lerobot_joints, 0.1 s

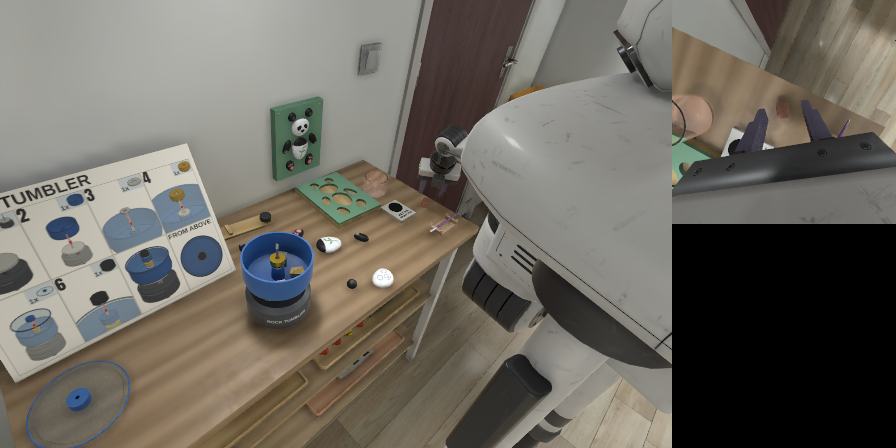R joints 83 84 -89 101 -114 80 57, 737 -328 60, 29 -23 -93, -61 -79 0, 48. Torso joints 594. Base. Camera 59 410 671, 66 -40 -63, -46 -89 8
{"j1.pos": 83.1, "j2.pos": 84.3, "j3.pos": -89.3, "j4.pos": 100.8, "j5.pos": -113.8, "j6.pos": 79.5, "j7.pos": 56.6, "grip.pos": 43, "t1.pos": 593.9, "forward.pos": 0.0, "left.pos": 0.0, "turn_left.pos": 0.0}

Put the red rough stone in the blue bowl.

{"j1.pos": 80.7, "j2.pos": 82.9, "j3.pos": -91.0, "j4.pos": 99.8, "j5.pos": -117.4, "j6.pos": 81.5, "j7.pos": 67.3, "grip.pos": 38, "t1.pos": 593.8, "forward.pos": 0.0, "left.pos": 0.0, "turn_left.pos": 0.0}
